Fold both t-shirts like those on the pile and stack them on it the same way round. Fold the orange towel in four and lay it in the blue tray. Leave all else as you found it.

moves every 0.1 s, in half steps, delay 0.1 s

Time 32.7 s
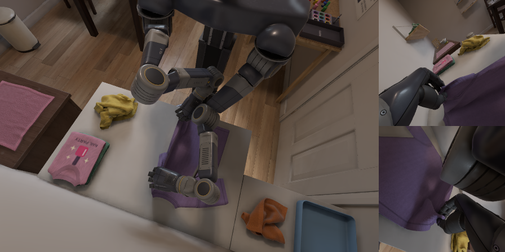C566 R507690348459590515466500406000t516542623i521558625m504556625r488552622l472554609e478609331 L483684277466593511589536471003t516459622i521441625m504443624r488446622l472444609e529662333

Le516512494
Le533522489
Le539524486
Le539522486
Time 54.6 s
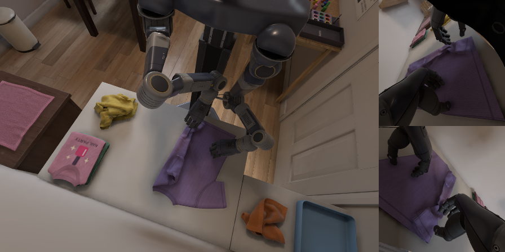C566 R521696344483598507464500407038t515520624i521573625m504574625r487572622l472574609e479615331 L553707311498600500600502496044t515483625i521424626m504424626r488423622l472421609e570689373

R502466493495478486500t500494500i500506500m500505500r500508500l500508500e469462504
R505476490495478486500l500505500e466468504 Lt501502500
R503486492498484491500
Lt501502499
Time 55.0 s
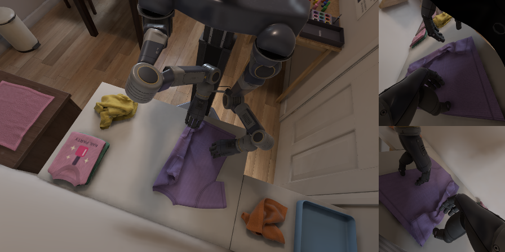C566 R522690342491600502479500402049t515515624i521579625m504579625r487580622l472582609e473608332 L553707311498600500600502496044t515483625i521424626m504424625r488423622l472421609e570689373

hold
hold
Lt500501500
hold
R495498494t500503500i500499500m500499500r500497500l500497500 L500492497t500502500i500499499m499499500r500499500l500499500
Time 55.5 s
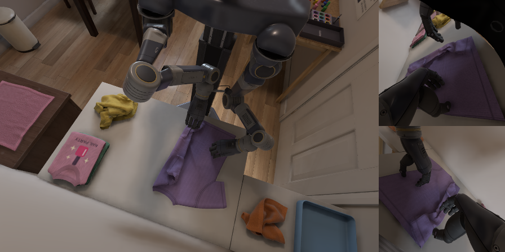C566 R522690342491600502479500402049t515515624i521579625m504579625r487580622l472582609e472608332 L553707311498600500600502496044t515483624i521424626m504424625r488423622l472421609e570689373

R479494465499498501500t500507500i500497500m500498500 L499466490m499498500
R463492439500496503500t500504500i500495500m500495500r500495500l500496500e436468513 L497444479t500502501i500498500m500498500r500498500l500498500e632494452
R455492427501496504500t500503500i500498500m500499500l500497500e431462520 L495448459500498500500e628480427
R455492427501496504500t500499500i500499500m500499500r500498500l500499500e437468523 L491462440i500498500m500498500r500498500l500498500e602470415
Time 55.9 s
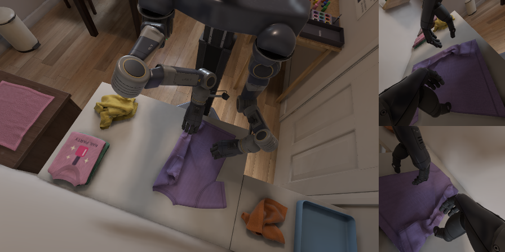C566 R516689331489599502481500402041t515520624i521575626m504576625r487575622l472577609e461602334 L552698306499600500600501496049t515486625i521422625m504422625r488421622l472420609e593687363

R455492427500496503500t500501500i500499500m500499500r500497500l500496500e444474522 L492476432i500499500m500499500e573468417
R457494429498496504500t500505499i500496499m500498499r500495500l500495500e452478522 L492482429499496501500t500501500i500499500m500499500l500498500e550466422
R457496429498496504500t500504500i500495500m500495500r500495500e461484519 L493486428m500499500r500499500
R458498430501496504500t500504500i500495500m500495500r500495500l500495500e465486518 L493488428i500499500m500498500r500498500
